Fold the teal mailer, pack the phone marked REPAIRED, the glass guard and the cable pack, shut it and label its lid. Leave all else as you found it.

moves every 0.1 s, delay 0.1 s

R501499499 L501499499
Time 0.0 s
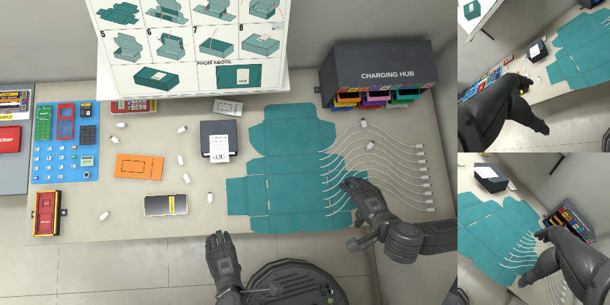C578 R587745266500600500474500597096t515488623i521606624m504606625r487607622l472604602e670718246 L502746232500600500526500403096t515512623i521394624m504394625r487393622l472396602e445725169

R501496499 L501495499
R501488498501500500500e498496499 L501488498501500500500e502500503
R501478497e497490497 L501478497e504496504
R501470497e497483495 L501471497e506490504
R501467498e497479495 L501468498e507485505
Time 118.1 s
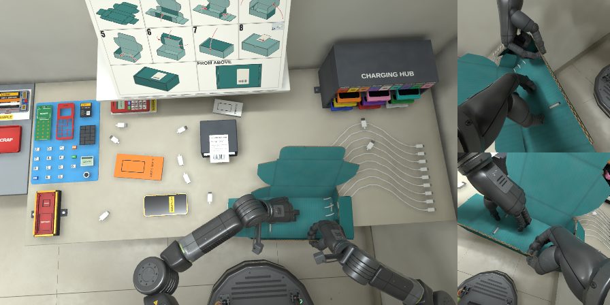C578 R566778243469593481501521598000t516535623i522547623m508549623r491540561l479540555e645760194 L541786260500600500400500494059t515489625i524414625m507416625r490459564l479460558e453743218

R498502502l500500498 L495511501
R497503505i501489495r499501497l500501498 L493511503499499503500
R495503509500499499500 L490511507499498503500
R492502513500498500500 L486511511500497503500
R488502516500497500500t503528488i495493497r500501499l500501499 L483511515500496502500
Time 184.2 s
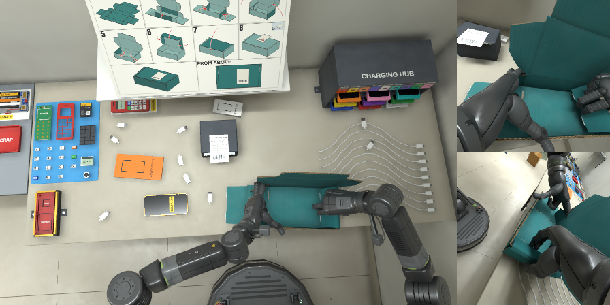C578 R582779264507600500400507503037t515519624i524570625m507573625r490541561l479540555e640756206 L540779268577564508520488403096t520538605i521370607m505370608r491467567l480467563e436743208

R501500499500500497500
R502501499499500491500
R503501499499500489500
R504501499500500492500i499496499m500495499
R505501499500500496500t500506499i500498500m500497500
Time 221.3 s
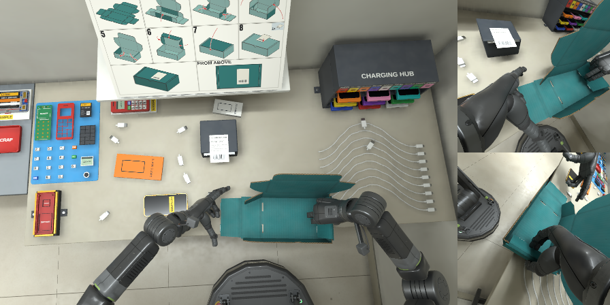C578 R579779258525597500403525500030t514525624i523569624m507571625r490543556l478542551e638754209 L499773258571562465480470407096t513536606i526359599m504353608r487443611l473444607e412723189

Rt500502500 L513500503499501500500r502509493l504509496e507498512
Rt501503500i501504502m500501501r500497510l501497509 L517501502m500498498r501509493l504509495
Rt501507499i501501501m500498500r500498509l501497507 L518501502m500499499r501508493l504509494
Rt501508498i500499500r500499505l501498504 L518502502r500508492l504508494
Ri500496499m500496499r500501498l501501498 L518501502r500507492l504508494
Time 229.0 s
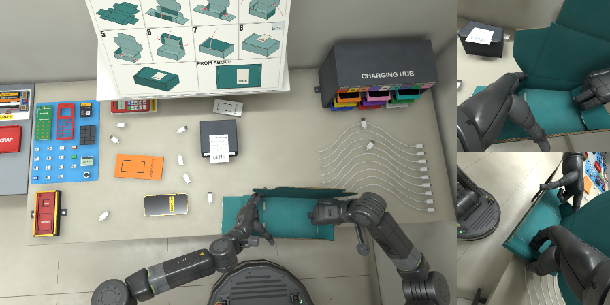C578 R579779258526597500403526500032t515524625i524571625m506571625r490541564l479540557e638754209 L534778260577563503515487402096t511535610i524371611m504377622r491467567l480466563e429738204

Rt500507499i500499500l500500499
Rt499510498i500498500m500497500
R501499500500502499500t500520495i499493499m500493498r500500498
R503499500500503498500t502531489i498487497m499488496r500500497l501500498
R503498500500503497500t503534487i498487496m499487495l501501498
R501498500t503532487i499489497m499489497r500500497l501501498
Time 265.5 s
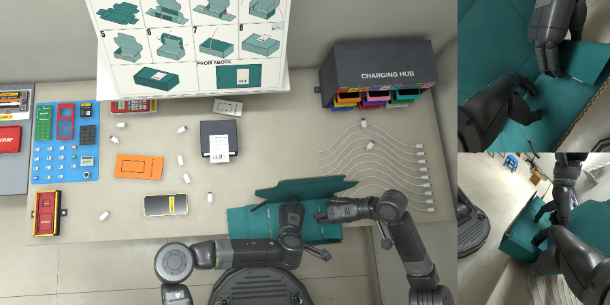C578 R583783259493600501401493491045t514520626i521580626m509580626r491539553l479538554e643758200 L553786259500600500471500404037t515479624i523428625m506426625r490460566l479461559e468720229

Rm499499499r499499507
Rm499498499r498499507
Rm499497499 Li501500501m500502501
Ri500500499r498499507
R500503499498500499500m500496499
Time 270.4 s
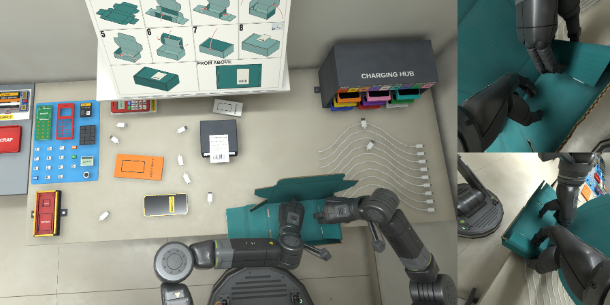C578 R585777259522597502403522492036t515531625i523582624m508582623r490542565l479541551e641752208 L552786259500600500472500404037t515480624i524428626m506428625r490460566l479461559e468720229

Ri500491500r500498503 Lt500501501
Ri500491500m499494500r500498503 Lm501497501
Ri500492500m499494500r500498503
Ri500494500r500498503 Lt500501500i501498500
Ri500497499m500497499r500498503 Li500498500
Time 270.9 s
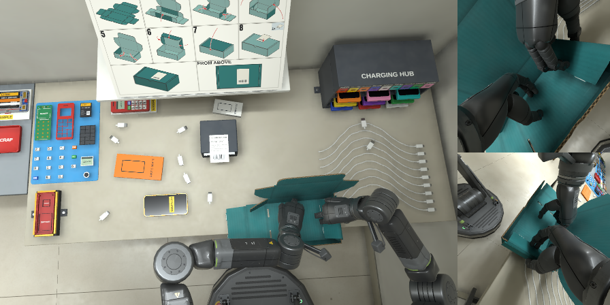C578 R585777259522597503403522492029t515529625i523573625m507574624r490539569l479541551e641752208 L552786259500600500472500404037t515480625i524427626m506427625r490460566l479461559e467720229

Lt500501500m500498500
hold
R499499500
R497499500
Lt500501500
R496499500i499505500m500503500r500498504
R496501500i499509500m501506501 Li500499500
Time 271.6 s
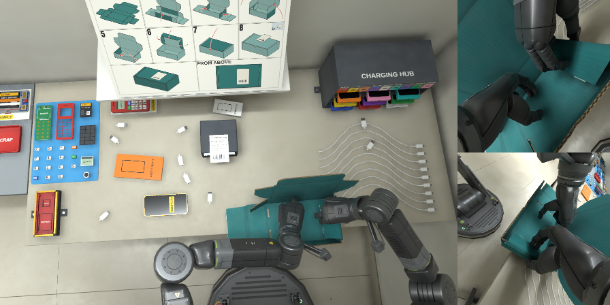C578 R584777259522597502403522492029t515528625i523572624m507573623r490537572l479541551e641752208 L552786259500600500472500404038t515479624i524427625m506427625r490460566l479461559e468720229

R496503500i499511500m501508501 Lm500499501
R497505500i500504500m501506501r500499504 Lt500500501
R498506499i500497500m500502500 Li500500501
R498507499i501494500m500496500r500499504
R498507500
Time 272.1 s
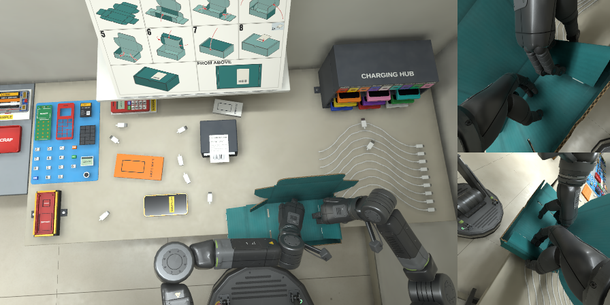C578 R584778259522597503403522492038t515527625i523580624m508581624r490534579l479541551e640752208 L552786259500600500472499404037t515479625i524427625m506427625r490460566l479461559e468720229

R498505500i501496500m499494499r500499504 Lt501500500
Ri500496500m499493499
Ri500496501m498491499r500499504 L498508498
Rm498490498r500499504
Lt501499499m500499500
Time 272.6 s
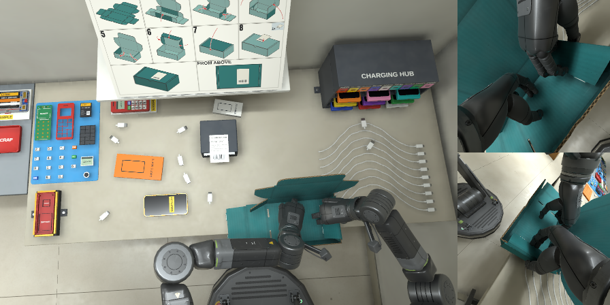C578 R583779259522598503403522492035t515526626i523575625m507576624r490533584l479541551e640753207 L552786259500600500472500404037t515479625i524427626m506427626r490460566l479461559e468720229

Ri499499500m500492498r500500504
Li499500500
R500502502 L498508500
R500502505i501502499m501502500r500500504 L498507503
R500502508i501505498m502504500r501500504 L497507507498501501500t500500501
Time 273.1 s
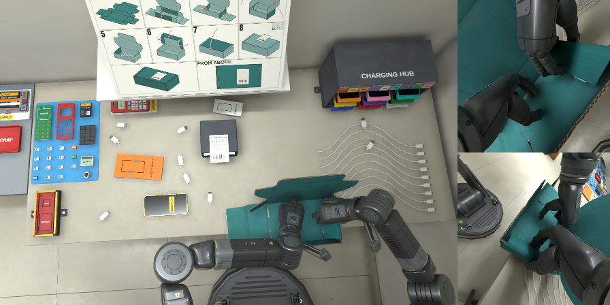C578 R583779259522598503403522491034t515525626i523573625m506574623r490532588l479541551e640753207 L553786259500600500472500404036t515479624i523428625m506428625r490460566l479461559e468721229

R500502512499502499500i502506498m502505500 L497507512
R499503515m502504500r501501505 L496507516498501501500i500499500
R498503516499502500500i500499501m500502501 L497507518498501501500t499500500
R498503516500502500500i499497501m499498501r499503506 L497507518499502501500m500497500
R499503516 L497507517
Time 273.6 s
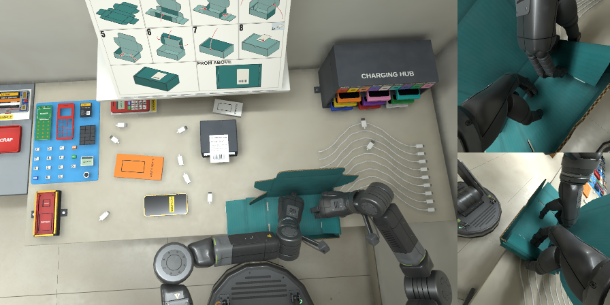C578 R583779264523597502403523493039t517525626i524578624m508579624r492531589l479541551e638752210 L552786265500600499470499405036t515479624i523428625m506428625r490460566l479461559e468720229

R499503515500502500500 L497507515499501501500
R499503513 L497507513499501501500i501499501
R499503509 L498507509t500501501
R500503505499501500500
Lm500496501
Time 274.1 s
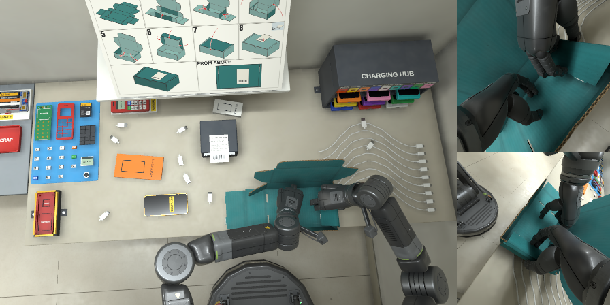C578 R582779269523597502403523495037t516525626i523577624m508578625r491531589l479541551e635751213 L552786271500600500468500405035t515479625i523428625m506429625r490460566l479461559e468720229

Lt500501500
hold
L498506500t501501500
R500503502 L498498497499499501500e500495501
L496489493498498499500i501498500e496491501
L487482493494495493500e477493496
L474478495491492485500i500500499m500502500e459497490
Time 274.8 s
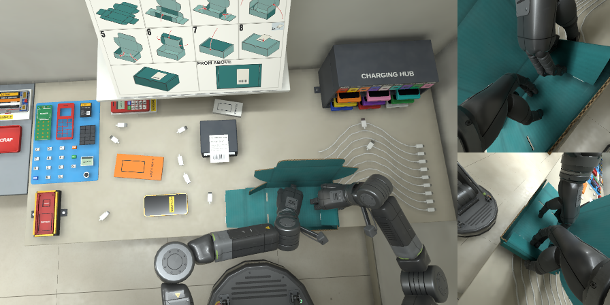C578 R582779270522597502403523496037t516525626i523577624m508578625r491531589l479541551e635751213 L551785270499600499469499405039t516479625i524427626m506425626r490460566l479461559e468719229

L462480496488489478500t499500500i500501500
L456481495486488475500
L453483494485488473500m500501499
L451485495485488472500
L448490495484487471500e442510456
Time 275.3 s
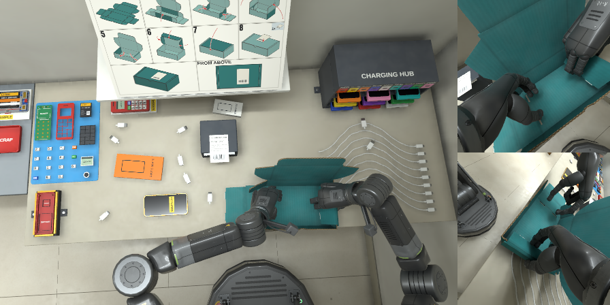C578 R582779270523597502403523496036t516526626i523577624m508578625r491531589l479541551e635751213 L536775267534593483483489402037t515479625i524427626m506427626r490460566l479461559e443721220

L448494497484487472500
L449497499486489476500
L453499501490491481500
L457499503494495489500
L464499503497498495500
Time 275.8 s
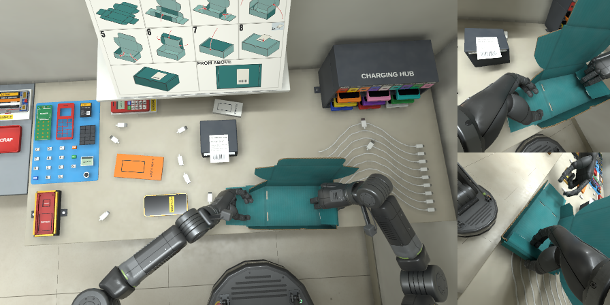C578 R582779270523597502403523496036t516526626i523577624m508578625r491531589l479541551e635751213 L514771265572565475493471404037t515479625i524427626m506427625r490460566l479461559e420725200

L478499502
L491500500
hold
hold
hold
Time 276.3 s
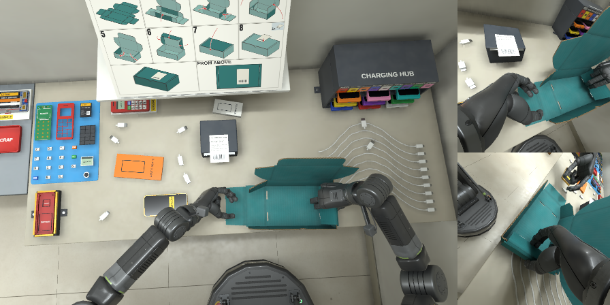C578 R582779270523597502403523496036t516526626i523577624m508578625r491531589l479541551e635751213 L504771266575561475494469405037t515479625i524427626m506427625r490460566l479461559e416726194

L501499500
Lt499507500i497491500m498491501r500505498l502503500
Lt497522499i496486500m498487502
Lt496521500i497486500m498486502r500505499l502503501
Lt496523498i500486499m500486501r500503501l501502502
Lt497520496i502486498m500486500r500502502
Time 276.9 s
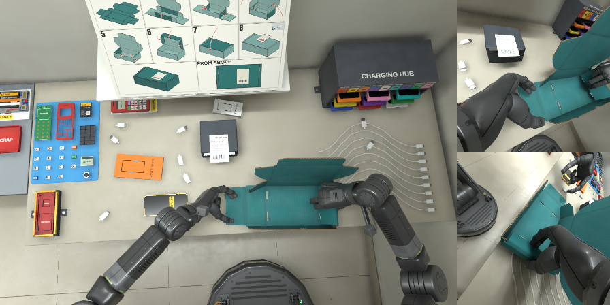C578 R582779270523597502403523496036t516526626i523577624m508578625r491531589l479541551e635751213 L504771266575561475494469405070t512499625i521414626m504414627r491465565l480465560e416726194

Lt497519495i502486498m500486500l501501502
Lt498517494i502487497m500486499
Lt498515493i501487497m500486498
Lt499511494i501487496m500486497
Li501487495m500486496
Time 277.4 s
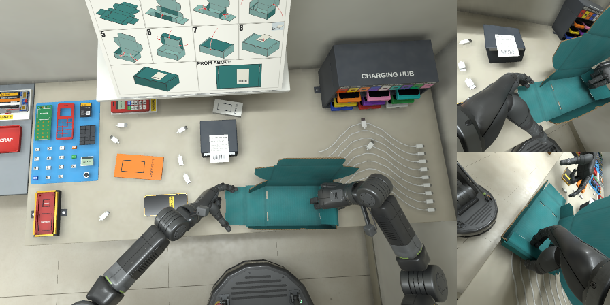C578 R582779270523597502403523496036t516526626i523577624m508578625r491531589l479541551e635751213 L504771266575561475494469405096t508524618i524392622m504391626r491467568l480466562e416726194

Li501487494m500486495
Li501488493m500486494
Li501489493m500487494
Li501491493m500487493
L504500500500501500500i501490492m500488493
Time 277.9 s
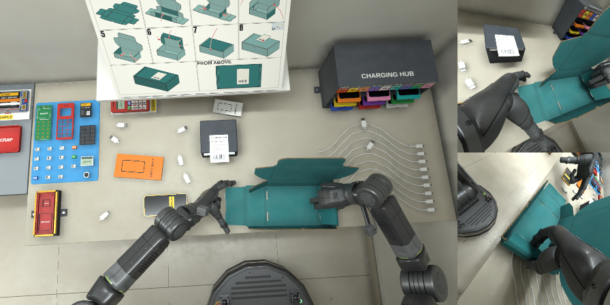C578 R582779270523597502403523496036t516526626i523577624m508578625r491531589l479541551e635751213 L504771266575561475494469405096t508529614i525373612m504370618r491467568l480466562e416726194

L510502502500503500500i501491492m500491494
L516503503500504500500i501490491m500493496
L518504504500505500500i501492491m500495497
L518504504500505500500i500494494m500496498e512502514
L518504504500505500500m500496497
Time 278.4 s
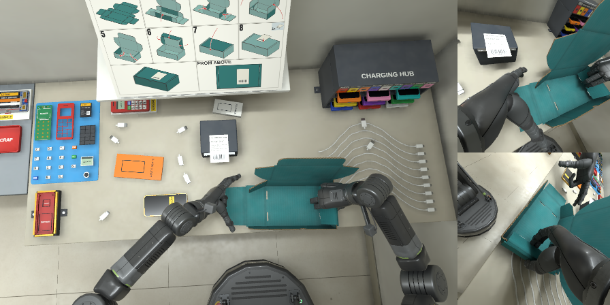C578 R582779270523597502403523496036t516526626i523577624m508578625r491531589l479541551e635751213 L510773268573561471488469406096t508529614i526359600m504357610r491467568l480466562e420728198

L521502503500501500500m500496497
L528501500500496500500m500496497
L532500499501492500500m500497498
L535499498501490500500
L532500497501489500500
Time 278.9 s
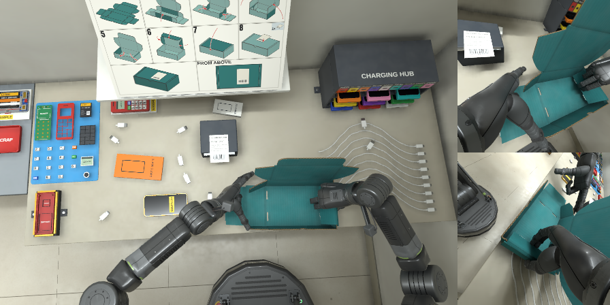C578 R582779270523597502403523496036t516526626i523577624m508578625r491531589l479541551e635751213 L522774269574561474492469405096t508529614i526357598m504351606r491467568l480466562e425728204

L528500496501489500500
L523500494501489500500
L521500494501489500500
L518500494502491500500e509510505
L512502494503495500500
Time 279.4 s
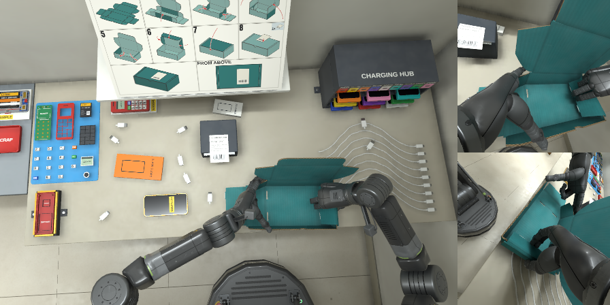C578 R582779270523597502403523496036t516526626i523577624m508578625r491531589l479541551e635751213 L534774268578562488509471405096t508529614i526357598m504350606r491467568l480466562e431731209

L505504495505498501500
L502505495507500501500i501501500
L501506497508500501500i503500499
L501505498507500500500m500501501
L501504500505500500500i504499499
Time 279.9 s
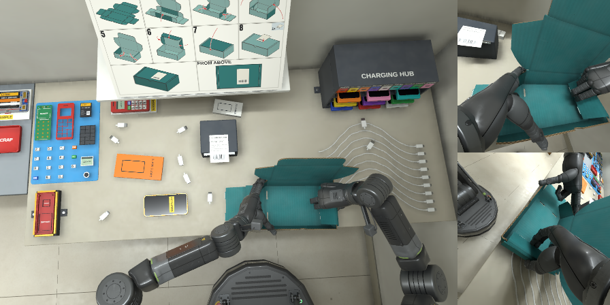C578 R582779270523597502403523496036t516526626i523577624m508577625r491531589l479541551e635751213 L536777266577564497512480403096t508529614i526357597m504350606r491467568l480466562e432735208

L500502502t499501499i503500500
L501502503i503502502m499501501
L501501504i502503504
L501501504t497497502i500504505m499501501
Lt498495503i499504505
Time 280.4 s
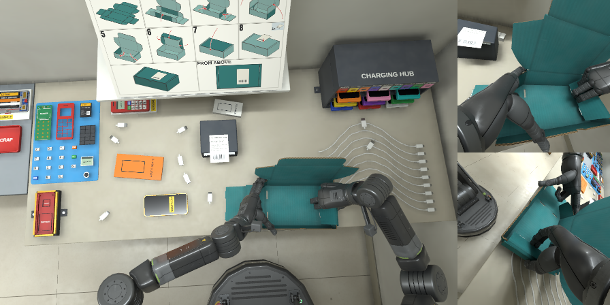C578 R582779270523597502403523496036t516526626i523577624m507577624r491531589l479541551e635751213 L536777267577564498512483402096t510533612i528358599m504351606r491467568l480466562e432737208

Ri500498501m499498499r500501503 L501501501t499493504i498502502
Ri500499500m499497498r499501505
Ri500498500
Rm500499500r499502506
Ri499498500r500504507 Lt500498502i499505505m501506505
Ri499498500r500505508 Lt501493505i498504505m500512510
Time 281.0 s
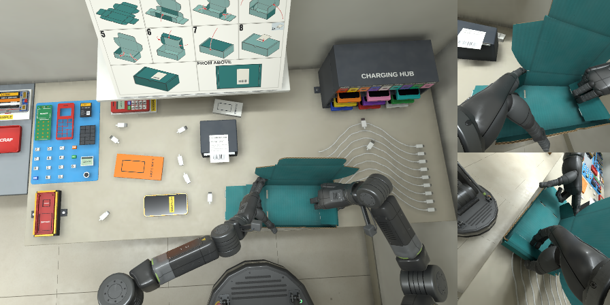C578 R582779270523597502403523496035t516525626i523575625m507575623r490531589l479541551e635751213 L537777268577564498512483402096t511531613i526360601m503351607r491467568l480466562e433737208

Lt500493504m500512509
Lt497499500i499504504m500513509
Lt494503498m500513508
Lt495500499i500503503m501513507
L502502498500501500500t496497501i501502502m501514507
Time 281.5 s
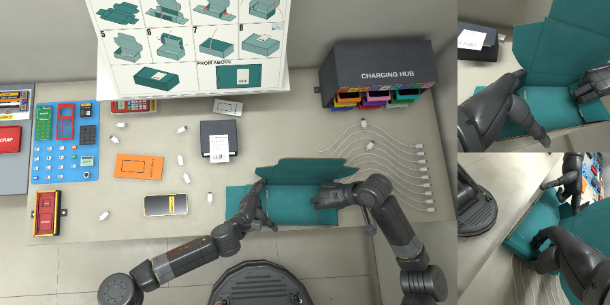C578 R582779270523597502403523496034t516526626i522575625m507575624r491531590l479541551e635751213 L536777268577564499512484402096t512528616i525362604m504367619r491467568l480466562e433737208

Lt496499500m501514506
hold
hold
Ri501501500m500501500r500500503
Rr500500504 Li500501501
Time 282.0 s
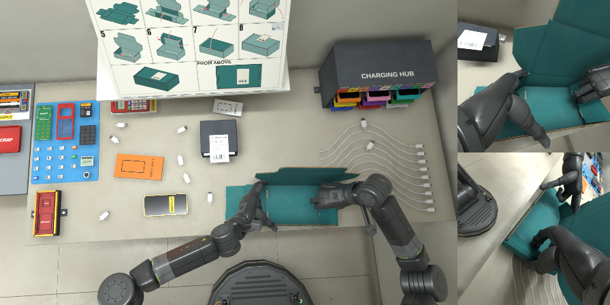C578 R582779270523597502403523496034t516526626i522574625m507575624r491532590l479541551e635751213 L536777268577564500513484402096t512528616i525364606m504372621r491467568l480466562e433737208

Rt499509498i498505501m497504502r500497493
Rt500516497r501496491 Lt496497501i500502502
Rt500520495i497505500
Rt500521495i498504500r500497495 Li500501501
Rt500522494i499502500r500497495
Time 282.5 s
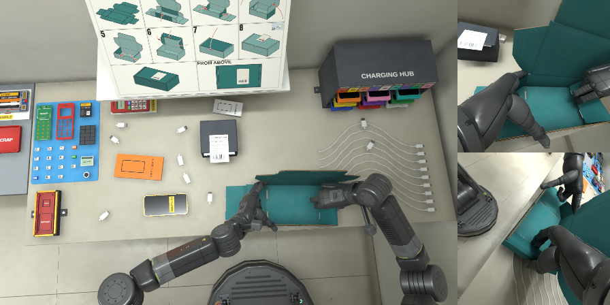C578 R583780270523597502403523496036t516528625i521579625m504579625r491529583l479541551e635751213 L536777268577564500513484402096t512528616i525366607m504372621r491467568l480466562e433737208

Rt499523494i501499500r500497494
hold
hold
hold
hold
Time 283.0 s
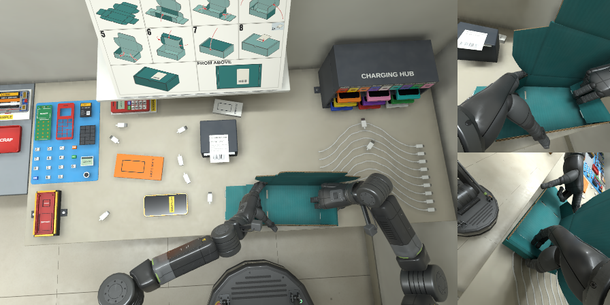C578 R583779270523597501403523496035t515529626i521580625m504579626r491528579l479541551e635751213 L536777268577564500513484402096t512528616i524366607m504373621r491467568l480466562e433737208

R499500499500503506500
R500498499500505511500
R502499499500505515500
R503500499500503516500
R504502499500501516500
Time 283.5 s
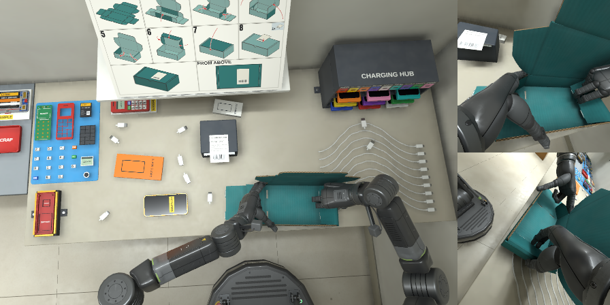C578 R583779270514599501401514499036t515528626i521580625m504579626r491528579l479541551e637752211 L536777268577564500513484402096t512528615i524366607m504373621r491467568l480466562e433737208

R505503499499501515500t497507497
R504504499499501510500t496506497m501499499
Rt496505497i500499500m501497498
Rt496510497m501497499 Li500501501
Rt497516496 Lt498496502i500502502
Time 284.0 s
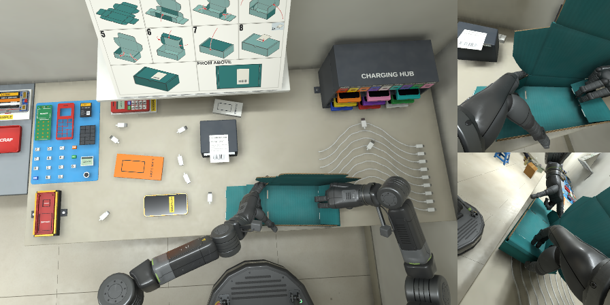C578 R583778270496600501400496499041t514523626i521580625m504580625r491527578l479541551e639755207 L536777268577564499512484402096t512528616i524366607m505373621r491467568l480466562e433737208

Rt498523495i500499501m500497501
R502502499499501498500 Lt498495502i499502502m500508503
R500499499499501494500 Li499503502
R498496500499501490500i500500499m499500500
R496494500500501488500
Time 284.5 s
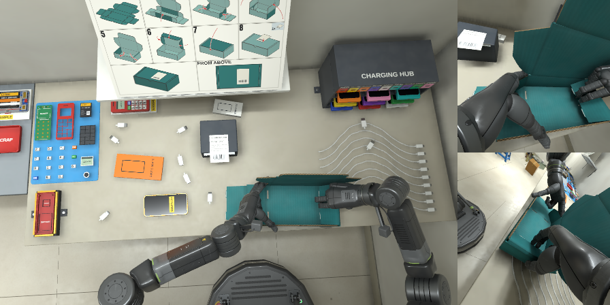C578 R584778269501600500400501499038t514526626i521579626m504579626r491528578l479541551e639754207 L537777268577564499512484402096t513528615i524369610m504374621r491467568l480466562e433737208

R496493500500501490500i500502499m499500499
R496495499500501493500i500500499
Ri500499500
Rm500499500r500498498
hold
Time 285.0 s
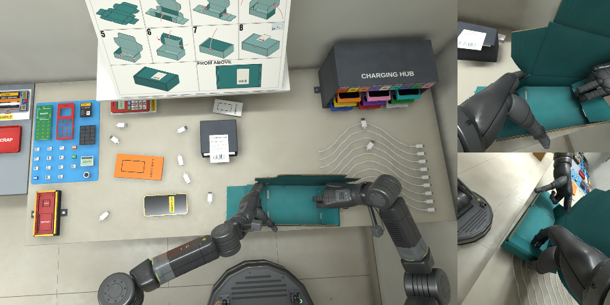C578 R584777269514599500401514500037t514527626i521579625m503580625r491527578l479541551e637752211 L536777268577564499512484402096t512528615i523370610m505374621r491467568l480466562e433737208

hold
R497499500500500500500t502504499i503496500m503501500r499514489l500498509 L502502497
R497500501500500499500t502503499i503490500
R496501501500499498500t502508498i502498500m502498500l500498507 L502502496
R496501500500500498500t501517495i500499500m501494499r500502497l500500499
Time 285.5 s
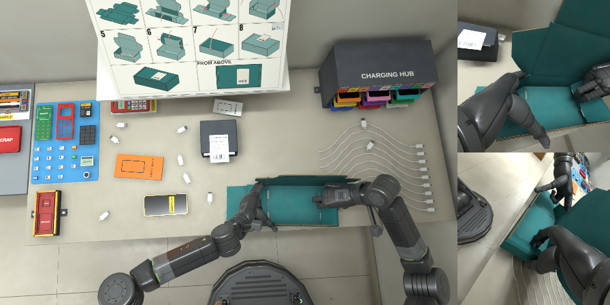C578 R583778270515599500401515500035t515527625i524574625m506580625r490539567l479539559e637751211 L536777268577564499512484402096t512528615i523370610m505374621r491467568l480466562e433737208

Rt501523493i499500500m500492499r500500497
R497500499t501519495m500495499
Rt501515496i499499500m500499500r500500497l501500498
R496498500501499500500t500511497m500501500r500500497l501500498
Rt499508498i500502500m500503501l500500498
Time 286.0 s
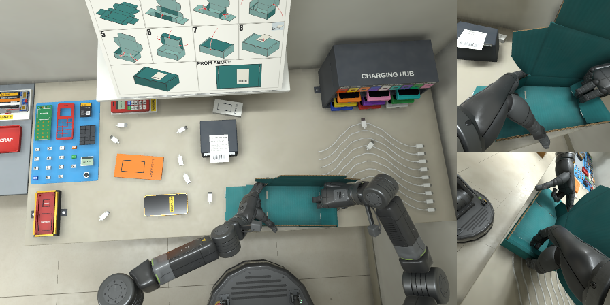C578 R583779270517599500401517500028t515531625i523575625m506574624r490539563l479539556e636751212 L536777268577564499512484402096t512528615i523369610m504373621r491467568l480466562e432737207

Rt499506498i501503500r500500497l500500498
Rt498505499i501503500m500503501r500501498l500501498
Rt499505499i501503500m500502500r499502499l500501500 Lt502501500i501496496m500500501
Rt499508498i500501500m500501500 Lt504499501i501494494m500500501
Rt499511497i500498500m500499499 Lt505499501i501494494m500501500
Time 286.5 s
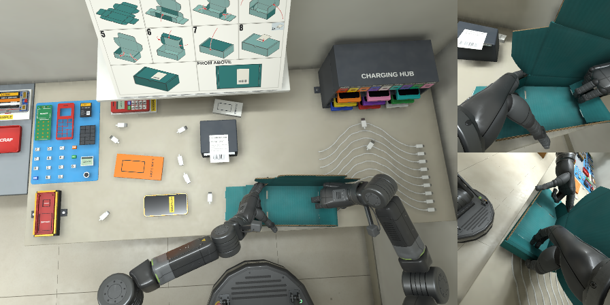C578 R583778270517598500402517500035t515528625i524578625m506578625r490540560l479540554e636751212 L536777268577564499512484402096t513529615i523368608m504371621r491467568l480466562e432737207

Rt500513496m500497499r500501498l500500499 Lt504498502i502493494m500504501
Rt500515496i500496500m500495499l500501498 Li502496497
Rt500515496i500496499r500501497 Lt500498501i502500501m500508503
Rt500515495i499496499m500496499l500501498
Rt500512497m500498500r500501498
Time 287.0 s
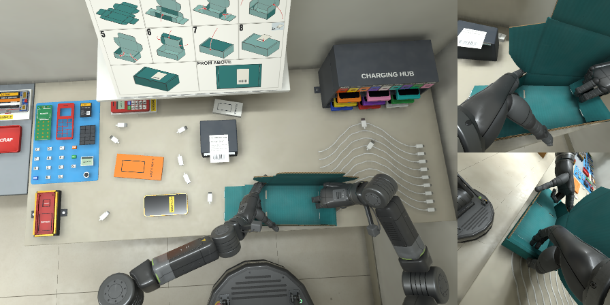C578 R583778270518598500402518500027t514533624i524575625m506574624r490542558l478542552e636751212 L536778268577564499512484402096t518528616i523361602m504371619r491467568l480466562e432738207

Rt499508498i500501500m500501500
Rt499506499r500501499 Lt497500500m500502503
Rt499504499i501503501m500503501 Lt496499501m500504504
Rt499503499i500503501m500503501r500500501l501499501 Lt495498501
Rt500503499r500499503l501499502 L502499498t495498500m501508505
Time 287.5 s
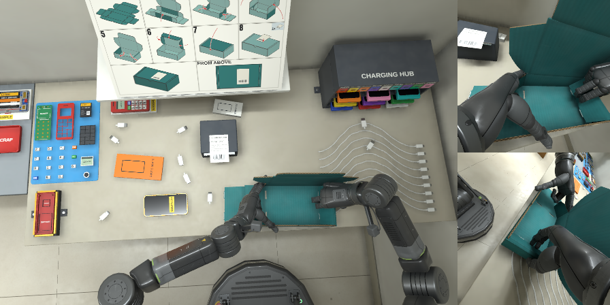C578 R583778270517598500402517500029t514532625i524576625m506576625r490543556l478542551e636751212 L536778268577564499512484402096t516527616i523362603m504371620r491467568l480466562e432738207

Rt501503499i500502500m500502500r500499504l501499503 Lm501511505
Rr500499504l500499503 Lt495500499m501510504
Rt499506499i500500499
Rt498510497i500497499m500498499r499500500
Rt499514496i500495500m500495499r500501498l500501498
